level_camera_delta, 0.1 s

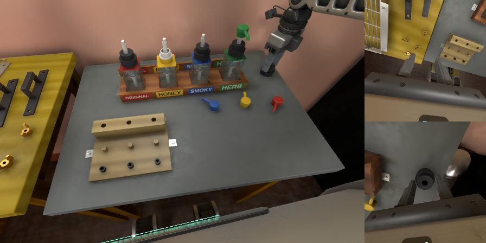R 311 378 494, 0 100 0, 79 0 62, 45. L -356 139 173, 0 100 0, 97 0 22, 45. Base. Head -11 56. Camera 1211, 0 83 56, 100 0 0

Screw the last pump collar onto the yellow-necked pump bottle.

R499500500500500499486
